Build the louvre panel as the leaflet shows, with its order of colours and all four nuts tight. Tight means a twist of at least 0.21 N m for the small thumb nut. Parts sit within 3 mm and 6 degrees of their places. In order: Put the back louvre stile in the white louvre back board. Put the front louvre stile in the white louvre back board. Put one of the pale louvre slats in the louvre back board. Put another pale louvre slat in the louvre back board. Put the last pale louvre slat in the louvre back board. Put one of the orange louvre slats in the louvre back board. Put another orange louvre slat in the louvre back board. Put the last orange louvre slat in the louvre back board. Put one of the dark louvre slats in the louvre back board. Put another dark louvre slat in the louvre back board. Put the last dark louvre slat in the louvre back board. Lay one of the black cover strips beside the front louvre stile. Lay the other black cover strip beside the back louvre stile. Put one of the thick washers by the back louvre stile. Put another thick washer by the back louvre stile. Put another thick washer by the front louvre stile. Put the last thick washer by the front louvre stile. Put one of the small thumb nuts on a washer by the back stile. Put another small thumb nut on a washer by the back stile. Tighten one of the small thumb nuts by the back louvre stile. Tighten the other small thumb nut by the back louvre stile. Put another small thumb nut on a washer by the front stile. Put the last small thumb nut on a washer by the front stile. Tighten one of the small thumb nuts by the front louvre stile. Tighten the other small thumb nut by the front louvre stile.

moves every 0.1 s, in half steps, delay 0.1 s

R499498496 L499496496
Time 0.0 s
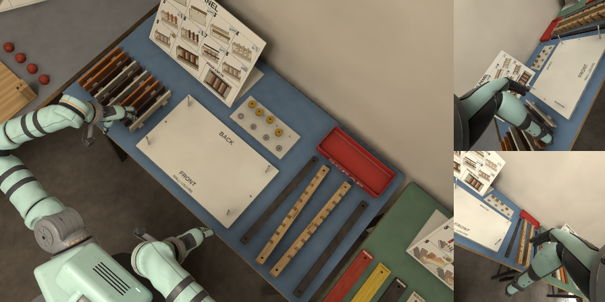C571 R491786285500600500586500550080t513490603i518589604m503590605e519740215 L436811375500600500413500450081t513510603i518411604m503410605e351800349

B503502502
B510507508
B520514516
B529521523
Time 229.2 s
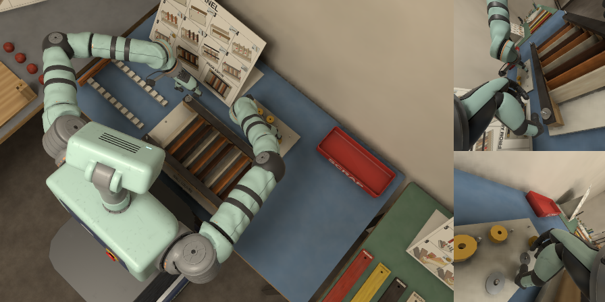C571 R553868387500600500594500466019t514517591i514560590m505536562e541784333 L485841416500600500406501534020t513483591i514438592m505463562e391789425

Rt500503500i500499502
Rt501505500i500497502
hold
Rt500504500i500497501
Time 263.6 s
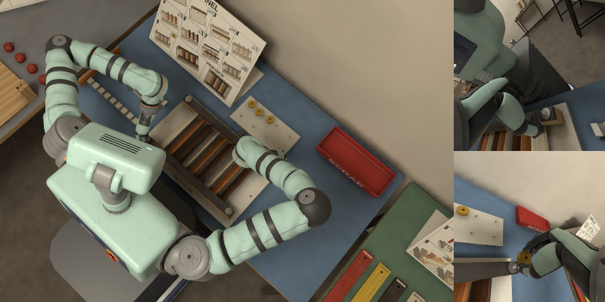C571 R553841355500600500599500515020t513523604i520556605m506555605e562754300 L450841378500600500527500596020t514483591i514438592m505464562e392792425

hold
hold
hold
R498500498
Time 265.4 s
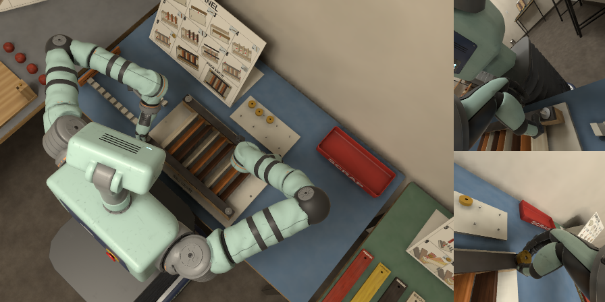C571 R552848354500600500599500515020t513523604i520556605m506555605e562759302 L450841379500600500527500596023t514485594i513434596m505464567e392792425

Lt500520504i504487503m501455525
Lt498511499i504494499m501466508
Lm501482501
hold
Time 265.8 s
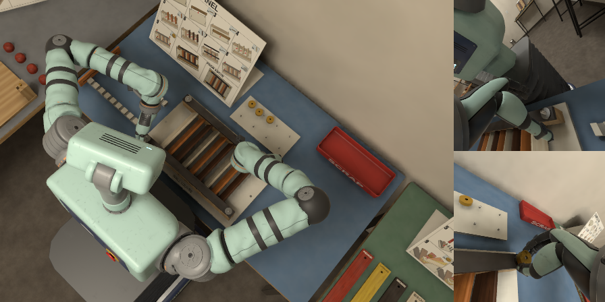C571 R552848354500600500599500515020t513523604i520556605m506555605e562759302 L450841379500600500527500596081t514509604i518413605m505419606e392792425

Lt499501500
hold
hold
L508492500500492500500t500491501i500508501m500504499
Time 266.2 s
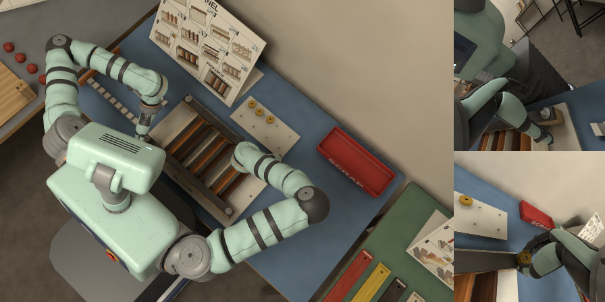C571 R552848354500600500599500515020t513523604i520556605m506555605e562759302 L450841379500600500527500596081t512511603i520411604m505410606e392792425

L524486505500482500500t500488501i500513501m500510499
L550488514500464500500t500489501i500515501m500511500
L576494521500446500500t500488500i500513500m500512500
L589498527500434500500t500488500i500512500m500513500
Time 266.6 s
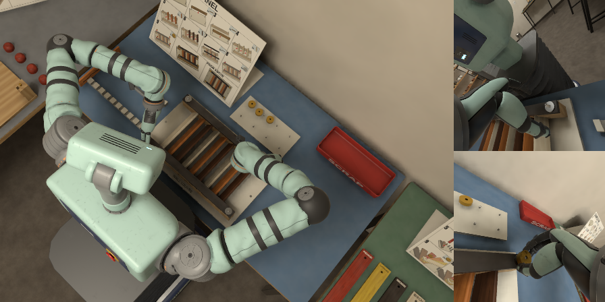C571 R552848354500600500599500515020t513523604i520556605m506555605e562759302 L456840380500600500512500599067t513500604i520423605m505418605e394792425

L593498528502430498500t500488500i500506500m500512500
L596496529502430498500t500495500i500505500m500511500
Rt502513496i500495499m499494497 L598496529502428498500t500496500i500503500m500505500
L598498529502428498500t500497500m500504500
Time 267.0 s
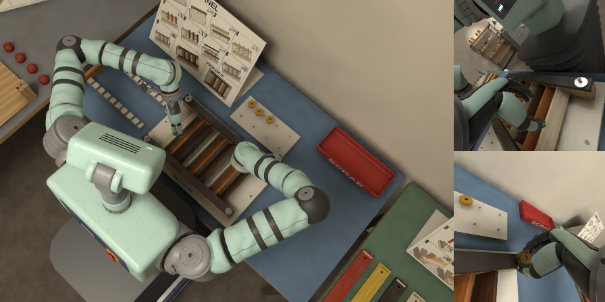C571 R552848354500600500599500515020t513523604i520556605m506555605e562759302 L474840386499600500468500595044t512489605i520433605m505431605e400794426

L596498529502428498500i500502500m500501500
L596496529502428498500t500499500m500501500
R500498498 L595496528501428496500t500498500i500502500m500501500
L597496527501428496500t501493499i500504499m500504499
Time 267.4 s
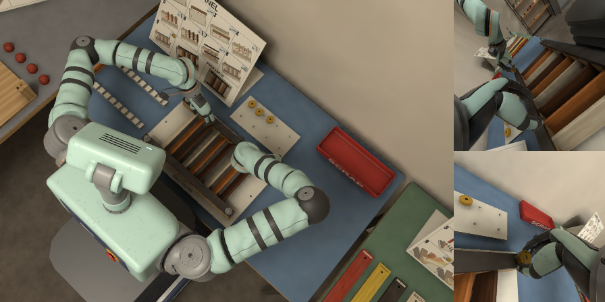C571 R552848354500600500599500515020t513523604i521556605m505554604e562759303 L496840394499600500423499564038t512486605i520436605m505436605e411795426

L598496529502428498500t500499500i501500500m500501500
L596496529504428497500i500499500
L596496529504428497500
Ri499494499m500496499 L598496529504428497500i500499500m500499500
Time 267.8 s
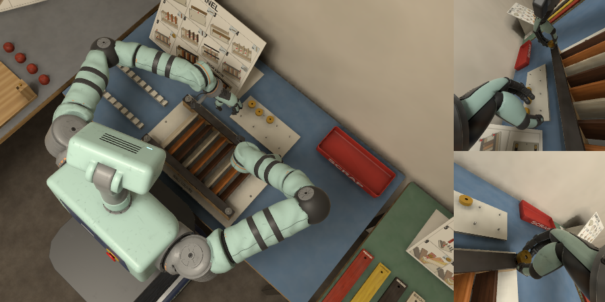C571 R552848354500600500599500515019t513523604i521556605m505554604e562759303 L520840401499600499400499508033t513483604i520438605m506438605e426794424

L595500528504428497500
L587516525502434498500
L574534522502444498500
L548552515504462499500
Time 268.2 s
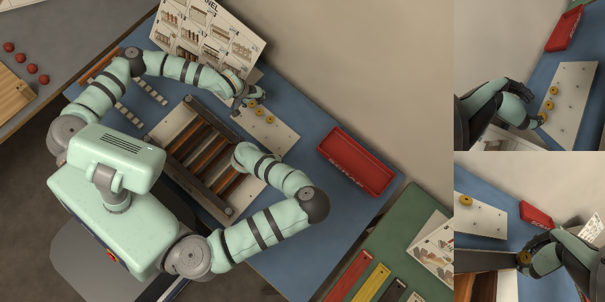C571 R552848354500600500599500515020t513523604i521556605m505554605e562759303 L541842408499600498410499457035t512485605i520437605m506437605e447794415

L524564507504480499500
L508556500
L500540498
L498520498
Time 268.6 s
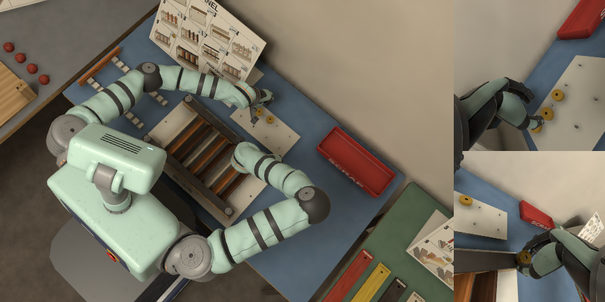C571 R552848354500600500599500515020t513523604i521556605m505554605e562759303 L548854410499600499419499441035t512485605i520437605m506437605e456800407

hold
hold
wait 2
L498498500
L496498501
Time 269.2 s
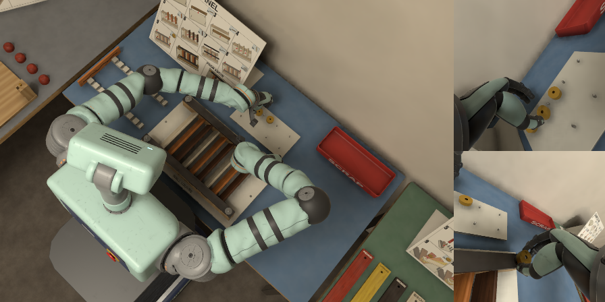C571 R552848354500600500599500515020t513523604i521556605m505554605e562759302 L548857410500600500419500441035t512485605i520437605m506437605e456802407

Rt500513497
hold
hold
L498508498
L498522498
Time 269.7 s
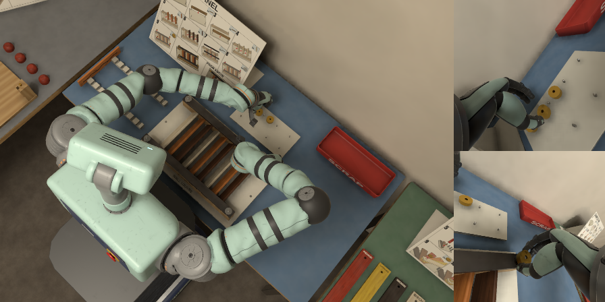C571 R552848354500600500599500515020t513523604i521556605m505554605e562759302 L548857411500600500419500441035t512485605i520437605m506437605e455802407

L498528500
L498530498
Ri498493498 L497524496
L498512498
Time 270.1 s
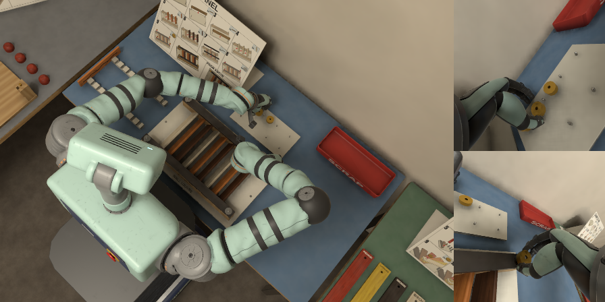C571 R552848354500600500599500515020t513523604i521556605m505554605e562759302 L548863411500600500419500441035t512485605i520437605m506437605e456805405

hold
hold
Lt500497500i500502500m500502500
Lt500495500i500505500m500505500
Lt500495500
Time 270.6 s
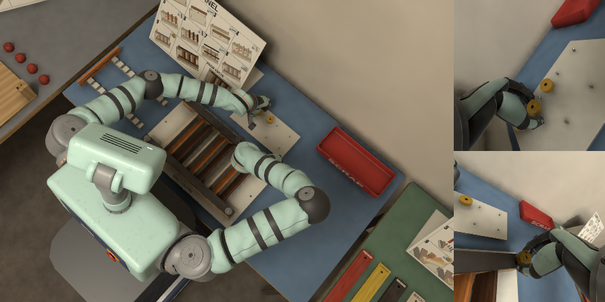C571 R552848354500600500599500515020t513523604i520556605m505554605e562759302 L548866411500600500419500441034t513484605i520437605m505437605e456806405

Lt500495500i500505500m500505500
L498498498t500496500i500505500m500505500
Lt500496500
Lt500501500i500501500m500505500
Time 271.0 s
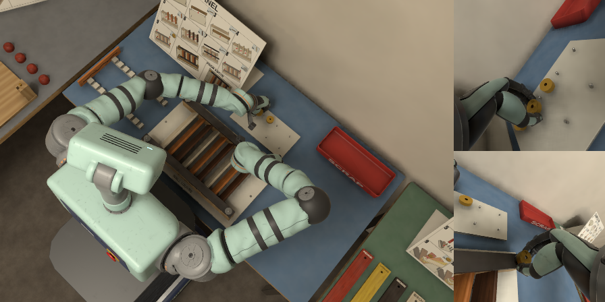C571 R552848354500600500599500515020t513523604i520556605m505554605e562759302 L547866411500600500419500441023t513479605i520443605m505443605e456806405

Lt500497499i500501499m500501499
Lt501491498i499504499m500502499
Lt501487497i499505499m500503499
Lt501490498i499504500m500503499
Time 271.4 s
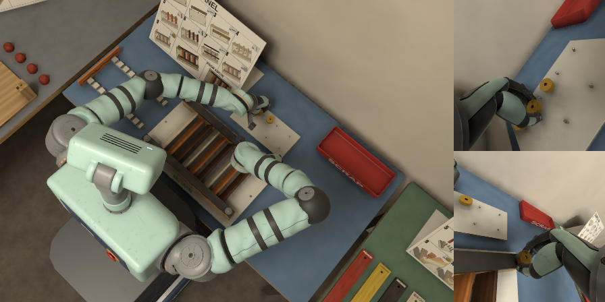C571 R552848354500600500599500515020t513523604i520556605m505554605e562759302 L547866411500600500419500441021t513478604i520444605m506444605e456806405

Li499505499m500504499
Lt501491498i499506499
hold
Rt499513496m500497499 Lt501490497
L500496500m499505498
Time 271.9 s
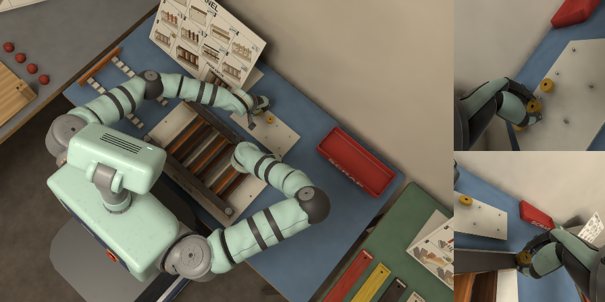C571 R552848354500600500599500515020t513523604i520556605m505554605e562759302 L547866411500600500419500441020t513477604i520444606m506445605e456806405

L500488500t501489497e504490501
L498478498e501486506
L498466498i499507498e500484508
L498454498t501489497e500478508
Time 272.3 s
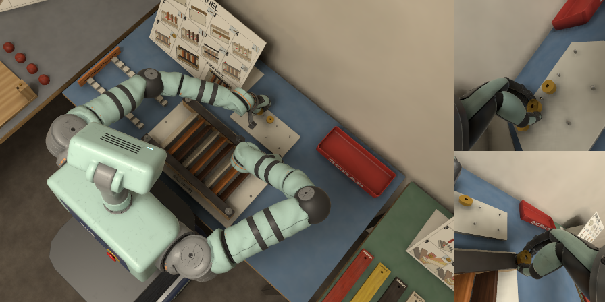C571 R552848354500600500599500515020t512523604i520556605m505554605e562759303 L548864411500600500419500441020t513477604i520444606m505445605e456804406

L498434498
L496418499500498500500
L485418499500494500500t501487497
L470424502500490500500m500505498
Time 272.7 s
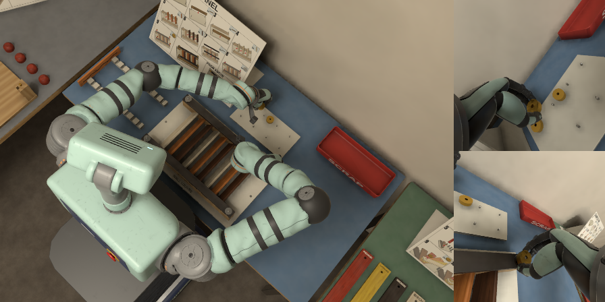C571 R552848354500600500599500515020t512523604i520556605m505554605e562759303 L547851411500600500420500441020t513477604i520444605m505445605e455798409

L444448503500480500500
L422474506500470500500
L412490508500466502500e450486533
L407498507500464502500e451486530
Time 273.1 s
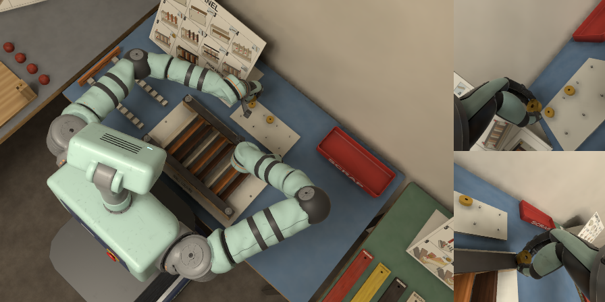C571 R552848354500600500599500515020t512523604i520556605m505554605e562759303 L536839412501600500429501429020t513477604i520444605m505445605e446793416

L407498507498464502500
L408498509498466502500
L407498507500466502500
L407500507500464502500
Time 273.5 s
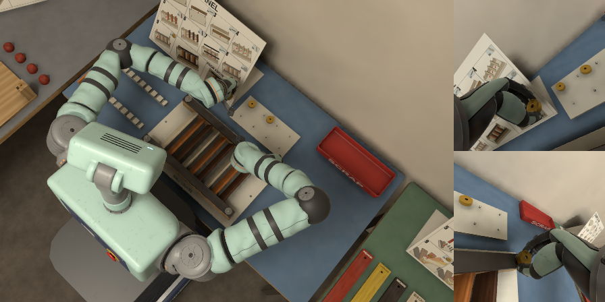C571 R552848354500600500599500515019t512523604i520556605m505554605e562759302 L516839414502600500450501413020t513477604i520444605m505445605e434790422

L409500506498464502500
L409500506499464504500
L414500507499466504500
L424506505498470502500
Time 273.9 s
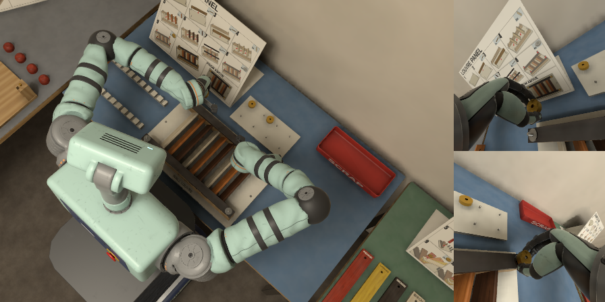C571 R552848354500600500599500515019t512523604i520556605m505554605e562759302 L496839415501600500475501403020t513477604i520444605m505445605e423786426

L451516502500480502500
L478522500
L492514500500496502500
hold
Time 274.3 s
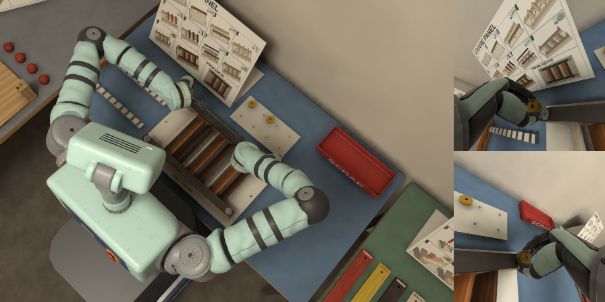C571 R552848354500600500599500515020t512523604i520556605m505554605e562759302 L485843416501600500489500401020t513477604i520444605m505445605e417784427

Lt500488497i499508498
hold
hold
hold
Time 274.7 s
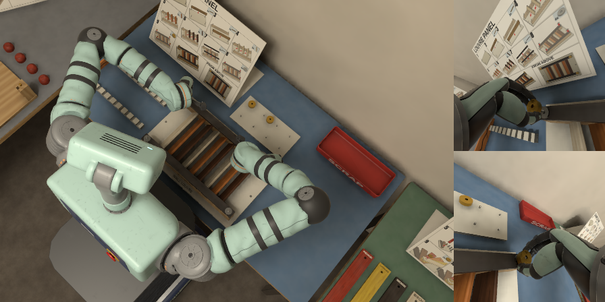C571 R552848354500600500599500515020t512523604i520556605m505554605e562759303 L484844416500600500490500400020t512477604i520444605m505445605e417785427

hold
L501496496
hold
hold
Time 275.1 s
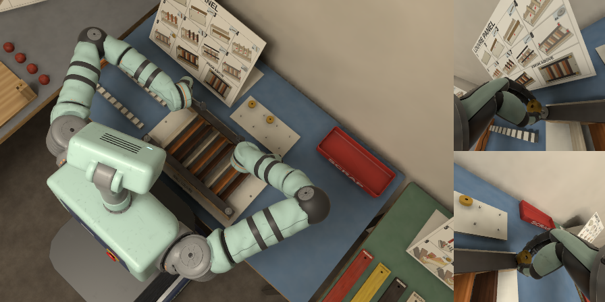C571 R552848354500600500599500515020t512523604i520556605m505554605e562759303 L484844416500600500490500400020t512477604i520444605m505445605e417785427

hold
Rt501512497 L499502496
L499506496
L497506496
L497506496
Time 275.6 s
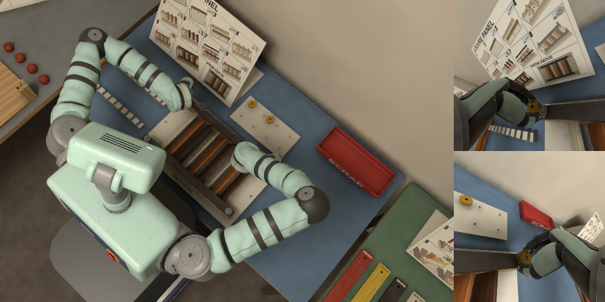C571 R552848354500600500599500515020t512523604i520556605m505554605e562759303 L484845416500600500490500400020t512477604i520444605m505445605e418785427

L500506498
L500508498
L499510496
L500510498
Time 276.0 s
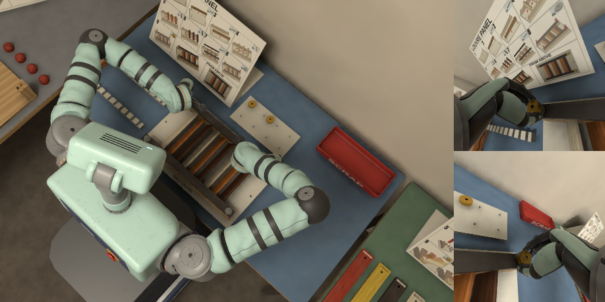C571 R552848354500600500599500515020t512523604i520556605m505554605e562759302 L484846416500600500490500400020t511477604i520444605m505445605e418787427

L500504498
hold
Lt502487496m500504499
hold
R500498498500504500500 L500500498500506500500
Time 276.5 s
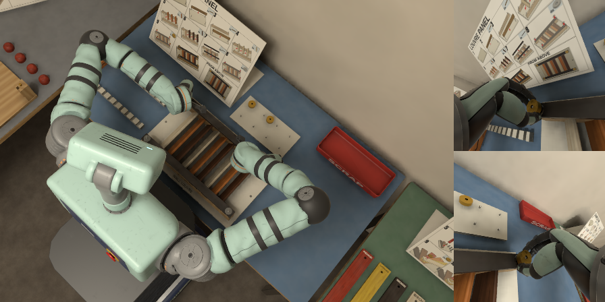C571 R552848354500600500599500515020t512523604i520556605m505554605e562759303 L484848416500600500490500400020t511477604i520444605m505445605e418788427

R500498498500534500500 L500500498500536500500t502490497i500506498m501503499
R500500498502568500500t501513496i499492497 L500500498500568500500
R500498498500590500500 L500500498500590500500t502491498
R500498498500602500500 L500500498500604500500t502489497m500504499
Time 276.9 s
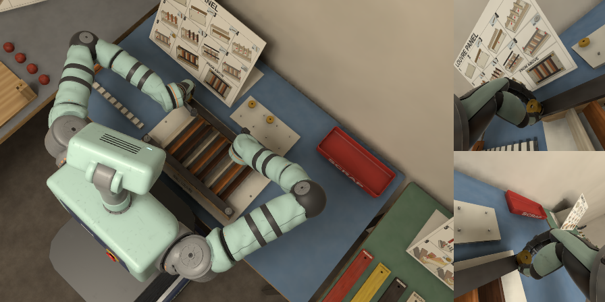C571 R552848354500600500598500479019t510523604i520555605m505554605e561760307 L484848416500600500457500410020t512477604i520444605m506445605e410790427

R500498498500608500500t504514496 L500498498500610500500t502486496i498508498m499506498
R502498498500608500500i499492498m500496499e494544522 L501498496498610500500t502485496e442460495
R501498496500598500500t505515496 L501500496498602500500
R501498496500588500500 L499498496500592498500t503485496i499509498
